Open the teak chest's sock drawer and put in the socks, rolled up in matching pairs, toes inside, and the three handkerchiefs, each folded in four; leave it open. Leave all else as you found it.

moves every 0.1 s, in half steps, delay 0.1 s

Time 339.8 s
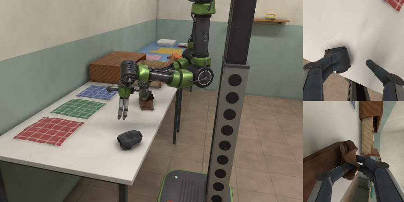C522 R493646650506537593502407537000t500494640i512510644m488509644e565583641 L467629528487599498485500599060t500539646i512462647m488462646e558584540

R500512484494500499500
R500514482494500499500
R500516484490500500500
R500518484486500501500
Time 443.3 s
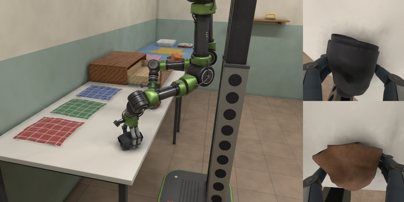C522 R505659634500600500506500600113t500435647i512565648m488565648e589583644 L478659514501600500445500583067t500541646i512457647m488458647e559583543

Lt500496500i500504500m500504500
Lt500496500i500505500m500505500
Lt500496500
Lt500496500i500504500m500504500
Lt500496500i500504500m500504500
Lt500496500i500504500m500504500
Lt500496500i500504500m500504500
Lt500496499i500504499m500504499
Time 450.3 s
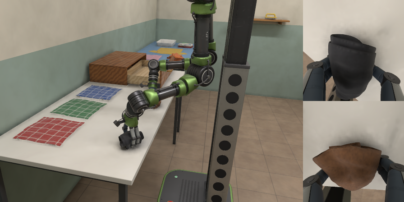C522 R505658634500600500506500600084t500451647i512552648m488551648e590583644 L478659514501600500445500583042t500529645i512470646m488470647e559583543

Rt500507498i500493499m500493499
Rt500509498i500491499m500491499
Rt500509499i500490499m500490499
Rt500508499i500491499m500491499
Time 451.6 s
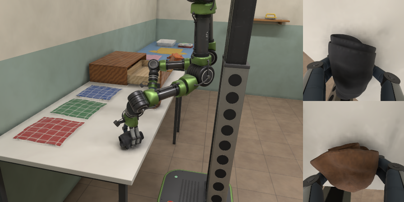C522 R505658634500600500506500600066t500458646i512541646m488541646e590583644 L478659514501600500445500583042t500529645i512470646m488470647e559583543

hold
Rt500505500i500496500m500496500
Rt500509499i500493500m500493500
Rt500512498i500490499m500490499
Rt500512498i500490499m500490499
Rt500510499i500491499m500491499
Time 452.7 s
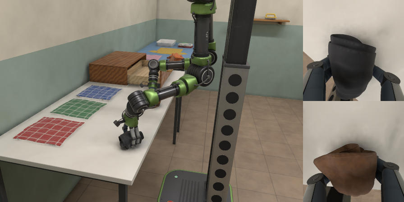C522 R505658634500600500506500600036t500473644i512527646m488527646e590583644 L478659514501600500445500583042t500529645i512470646m488470647e559583543

Rt500499501m500499500
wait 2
Ri500500501m500500501
hold
Rt500503500i500498500m500498500 Lt500497500i500503500m500503500
Rt500505499i500496499m500496499 Lt500495499i500504499m500504499
Rm500495499 Lt500495499m500504499
Rt500504499i500496499m500495499 Lt500495499i500504499m500504499
Rt500504499i500496499 Lm500504500
R502498502 L502498500t500497500i500503500
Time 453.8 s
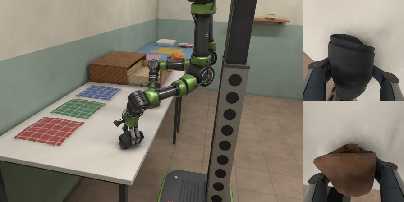C522 R505658634500600500506500600031t500476644i512524646m488524646e590583644 L478659514501600500445500583034t500525644i512473646m488474646e559583543

R502496502t500503500i500497500m500497500 L502496500t500497500i500503500m500503500
R502492500 L502492500t500497500i500503500m500503500
R500488500i500498500m500497500 L502488500t500496500i500503500
R500484500t500503500i500497500m500496500 L502484500i500503500m500503500
R500476500m500496499 L502476500i500503500
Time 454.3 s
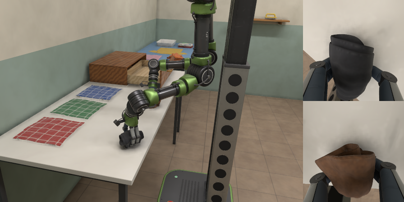C522 R505657634500600500506500600028t500478644i512522646m488523646e590583644 L478658514501600500445500583029t500522645i512476646m488477646e559583544

R502468500t500503499 L500468500
R502458500t500502500i500498500 L500458500
R502450500t500501500i500499500m500499500 L502450502t500499500i500501500
R502444502 L502442500
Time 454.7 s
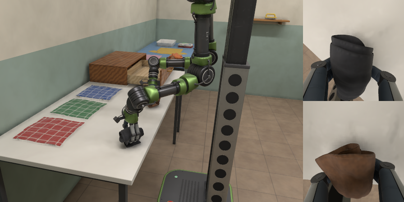C522 R505653634500600500506500600024t500479644i512520646m488520646e591583644 L478653514501600500445500583026t500521645i512478646m488478646e560583544

R502438502t500500501 L502436500t500500501
R502434502 L502434500
R502432500m500499500 L502434500
R502438500 L502438502t500499499
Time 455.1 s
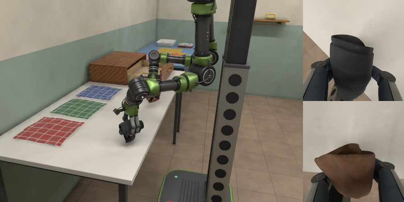C522 R505643634500600500506500600025t500478645i512520646m488521646e592582643 L478643514500600500445500583027t500522646i512478646m488478646e561583545

R502444500 L500444500
R502456500 L500454500
R502468500 L500466500t500499500
R502480500 L502480500
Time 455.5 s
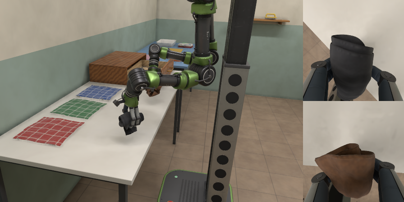C522 R505633634500600500506500600025t500478646i512520646m488521646e592582644 L478634514500600500445500583027t500522645i512478646m488478646e561583545

L502490500
hold
hold
hold
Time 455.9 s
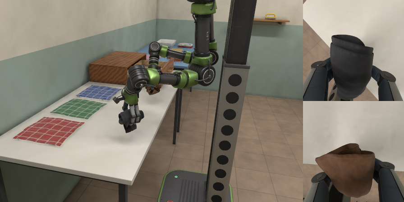C522 R505631634500600500506500600025t500478646i512520646m488521646e592582644 L478631513501600500445500583027t500522646i512478646m488478646e561583544

hold
hold
hold
hold
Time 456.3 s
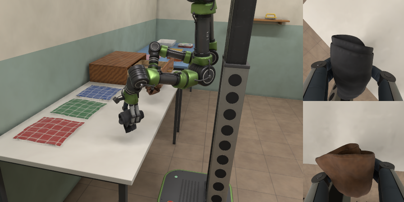C522 R505631634500600500506500600025t500478646i512520646m488521646e592582644 L478631513501600500445500583027t500522646i512478646m488478646e561583544

hold
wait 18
R499492504500502500500 L499490515500504502500
R494484510500504500500 L494480530500510502500
R487474517500508500500 L489466552500518500500
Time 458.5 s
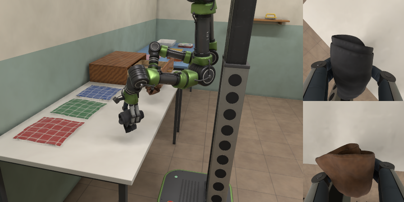C522 R505631634500600500506500600025t500478646i512520646m488521646e591582644 L478631514500600500445500584027t500522646i512478646m488478646e561583544

R483466522500512500500 L486458567500524500500
R476460530500514500500 L482450584500530500500
R471456533500516500500 L480446595502534500500
R470454538500516500500 L478446603502536500500
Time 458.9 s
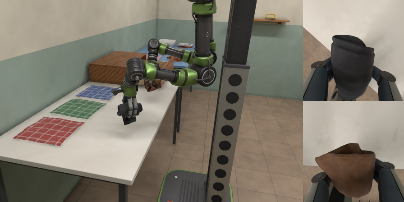C522 R502626637500600500512500599025t500478646i512520646m488521646e588583643 L476625524500600500456500590027t500522646i512478646m488478646e561583543

R468456540500516500500 L477450606502536500500
R466458540502516500500 L478456610502536502500
R465462543502516500500 L478462612502534502500
R465464545502516500500 L479464614502532502500
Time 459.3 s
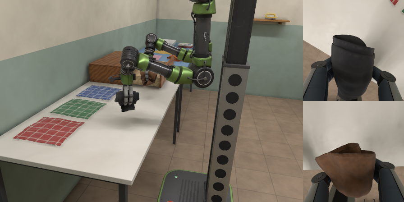C522 R496619644500600500521500598025t500478646i512520646m488521646e582584644 L471617541500600500475500597027t500522646i512478646m488478646e558584539

R465466545500514500500 L479466615502530500500
R464470547500512502500 L479468615502528500500
R464472547500510500500 L477470616502528500500
R462474548500510500500 L479474615502528500500
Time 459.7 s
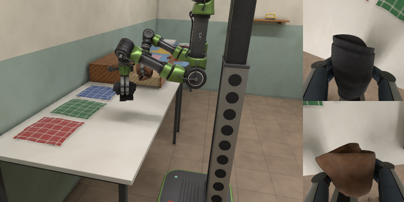C522 R490613651500600500529500596025t500478646i512520646m488521646e574584645 L468611560500600500493500600027t500522646i512478646m488478646e550584538

R462474548500510500500 L479476615502528500500
R462478548500508502500 L479480617502528500500
R462480550500508502500 L481482615502528502500
R464482547500508502500 L482484611502526502500
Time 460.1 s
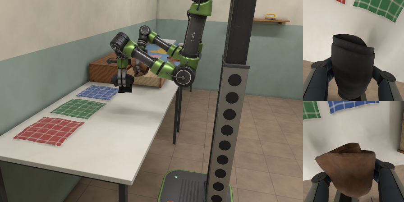C522 R483609659500600500535500594025t500478646i512520646m488521646e565583649 L464607580501600500510500600027t500522646i512478646m488478646e539583541

R467486542502508500500 L484488600502522502500
R473490535502506500500 L488492581500518500500
R481492525500504500500 L491496561500514500500
R489494515 L496498536
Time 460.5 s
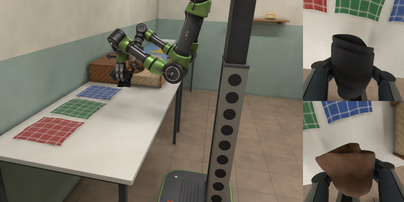C522 R477607667500600500539500592025t500478646i512520646m488521646e558582652 L460605597500600500523500597027t500522646i512478646m488478646e530581547

R497496505500502500500
hold
hold
hold
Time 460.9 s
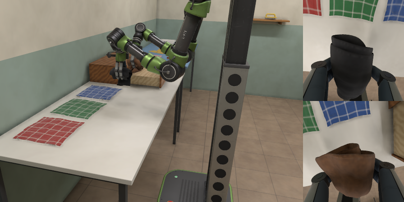C522 R476606669500600500540500592025t500478646i512520646m488521646e556582653 L460605602500600500527500596027t500522646i512478646m488478646e527581549

hold
hold
hold
hold
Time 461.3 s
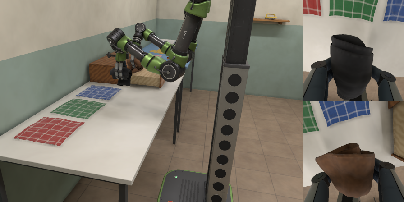C522 R475606669500600500540500592025t500478646i512520646m488521646e556582653 L459605602500600500527500596027t500522646i512478646m488478646e527581549

R502498498
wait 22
B500499500
B500497500
L502498500 B500495500
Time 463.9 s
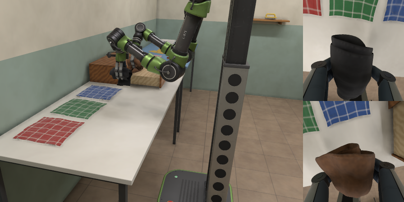C522 R475606669500600500540500592025t500478646i512520646m488521646e556582653 L460605602500600500527500596027t500522646i512478646m488478646e527581549

B500494500
B500493500
B500491500
B500490500
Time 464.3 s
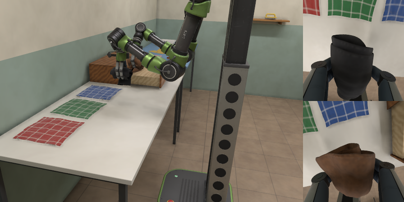C522 R476606671500600500540500592025t500478646i512520646m488521646e557582655 L460605605500600500527500596027t500522646i512478646m488478646e528581551

B500490500
B500490499
B500489499
B500489500
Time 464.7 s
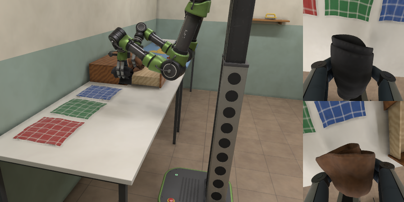C522 R477606675500600500540500592025t500478646i512520646m488521646e558582660 L461605609500600500527500596027t500522646i512478646m488478646e529581555

B500490500
B500490500
B500491500
B500491500
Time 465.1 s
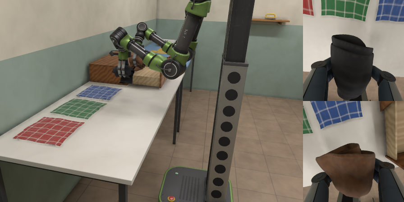C522 R478606680500600500540500592025t500478646i512520646m488521646e559582664 L462605613500600500527500596027t500522646i512478646m488478646e530581560

B500493500
B499494500
B499495500
B500496500
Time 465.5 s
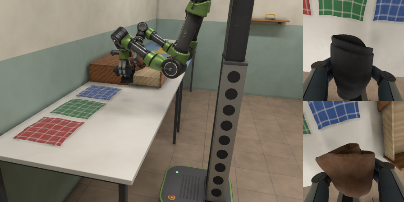C522 R479606683500600500540500592025t500478646i512520646m488521646e560582667 L463605616500600500527500596027t500522646i512478646m488478646e530581563

hold
hold
B500499500
B500497500
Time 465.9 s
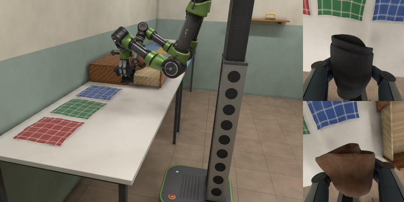C522 R479606684500600500540500592025t500478646i512520646m488521646e560582668 L463605617500600500527500596027t500522646i512478646m488478646e531581564

B500495500
B500494500
B500493499
B500492499
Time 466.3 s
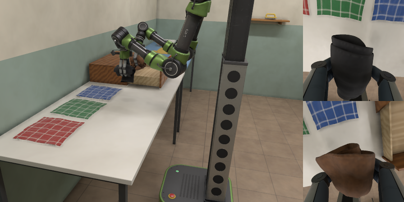C522 R479606685500600500540500592025t500478646i512520646m488521646e560582670 L463605619500600500527500596027t500522646i512478646m488478646e531581565

B500491500
B500490500
B500490500
B500490500
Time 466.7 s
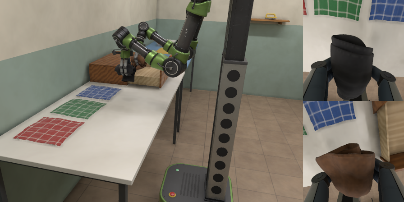C522 R480606689500600500540500592025t500478646i512520646m488521646e561582673 L464605623500600500527500596027t500522646i512478646m488478646e532581569

B500489500
B499489500
B499490500
B500491500
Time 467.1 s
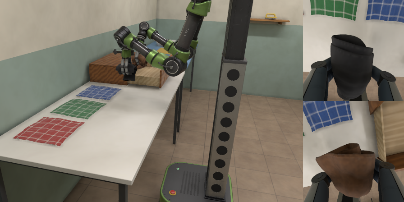C522 R481606694500600500540500592025t500478646i512520646m488521646e562582678 L465605627500600500527500596027t500522646i512478646m488478646e533581573

B500491500
B500492500
B500493500
B500495499
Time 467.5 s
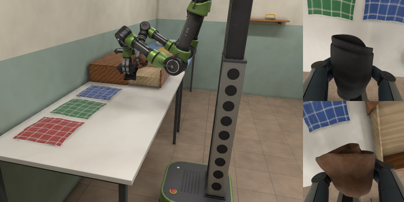C522 R482606697500600500540500592025t500478646i512520646m488521646e563582681 L466605631500600500527500596027t500522646i512478646m488478646e534581577

B500496500
hold
hold
B500499499
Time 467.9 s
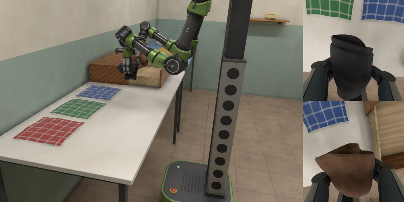C522 R483606699500600500540500592025t500478646i512520646m488521646e564582683 L467605632500600500527500596027t500522646i512478646m488478646e534581579

B500498499
B500496500
B500494500
B500493500
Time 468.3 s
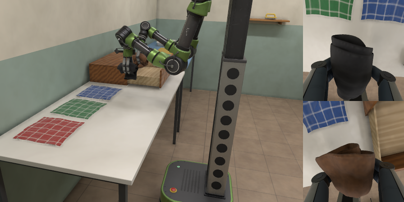C522 R483606699500600500540500591025t500478646i512520646m488521646e564582684 L467605633500600500527500596027t500522646i512478646m488478646e534581580

B500492500
B500491500
B500490500
B500490500
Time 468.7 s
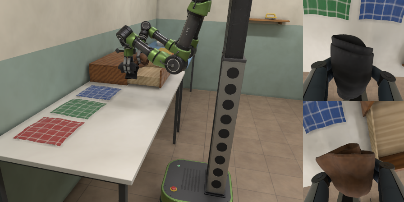C522 R484606703500600500540500591025t500478646i512520646m488521646e565582687 L468605636500600500527500596027t500522646i512478646m488478646e535581583

B500490500
B500490500
B500489500
B500489500
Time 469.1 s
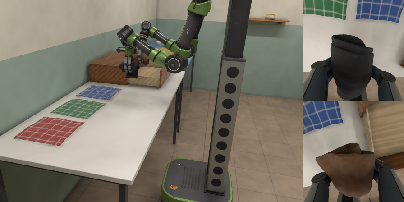C522 R485606707500600500540500591025t500478646i512520646m488521646e566582691 L469605641500600500527500596027t500522646i512478646m488478646e536581587

B500490500
B500492499
B499492499
B499493500
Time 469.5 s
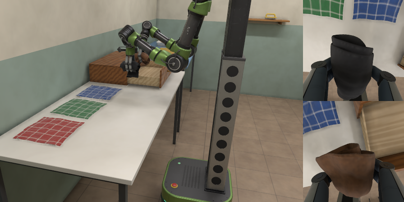C522 R486606712500600500540500591025t500478646i512520646m488521646e567582695 L470605645500600500527500596027t500522646i512478646m488478646e537581591

B500494501
B500496500
hold
B500499500
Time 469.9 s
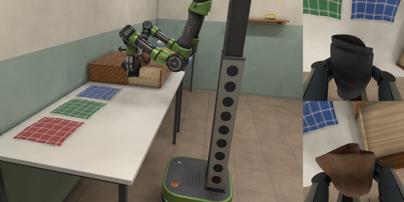C522 R487606714500600500540500591025t500478646i512520646m488521646e567582697 L470605647500600500527500596027t500522646i512478646m488478646e538581594

hold
B500498500
B500496500
B500494500
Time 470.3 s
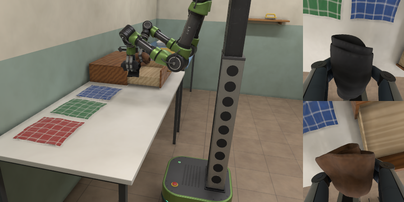C522 R487606714500600500540500591025t500478646i512520646m488521646e567582698 L470605647500600500527500596027t500522646i512478646m488478646e538581594

B500494500
B500493499
B500491500
B500490500
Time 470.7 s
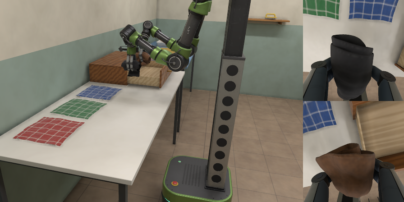C522 R487606717500600500541500591025t500478646i512520646m488521646e568582700 L471605650500600500527500596027t500522646i512478646m488478646e538581596

B500490500
B500490499
B500489500
B500489500
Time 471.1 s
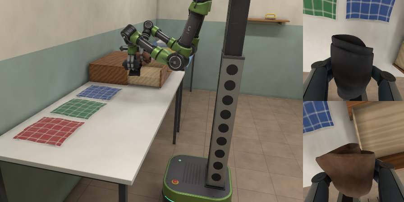C522 R488606721500600500541500591025t500478646i512520646m488521646e569582705 L472605654500600500527500596027t500522646i512478646m488478646e539581601

B500490500
B500490500
B500491500
B500492500
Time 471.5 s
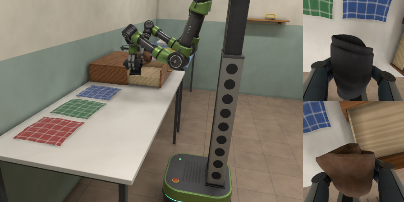C522 R489606725500600500541500591025t500478646i512520646m488521646e570582709 L473605659500600500527500596027t500522646i512478646m488478646e540581605

B500493500
B500494500
B500495500
hold
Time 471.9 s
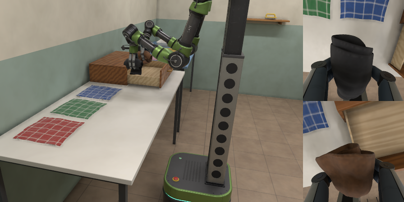C522 R490606728500600500541500591025t500478646i512520646m488521646e571582712 L474605662500600500527500596027t500522646i512478646m488478646e541581608

B500498500
hold
B500498500
B499497500
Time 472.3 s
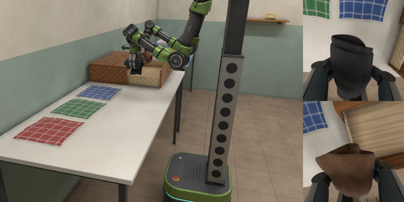C522 R490606729500600500541500591025t500478646i512520646m488521646e571582713 L474605663500600500527500596027t500522646i512478646m488478646e541581609

B499495500
B500494499
B500493499
B500492500
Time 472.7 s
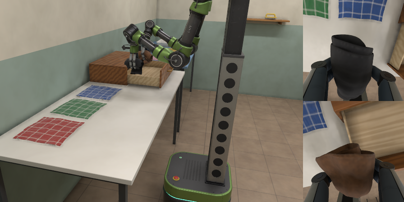C522 R491606731500600500541500591025t500478646i512520646m488521646e572582714 L475605664500600500527500596027t500522646i512478646m488478646e542581611

B500491500
B500490500
B500490500
B500489500
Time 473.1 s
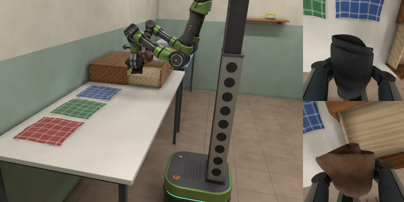C522 R492606735500600500541500591025t500478646i512520646m488521646e572582718 L475605668500600500527500596027t500522646i512478646m488478646e543581614

B500489500
B500489500
B500490500
B500491500
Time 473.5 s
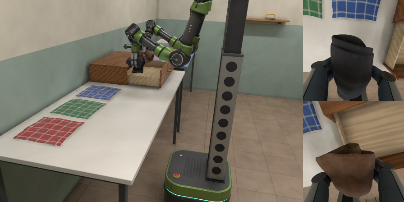C522 R493606739500600500541500591025t500478646i512520646m488521646e574582723 L476605673500600500527500596027t500522646i512478646m488478646e544581619

B500492500
B500493500
B500494499
B500495499
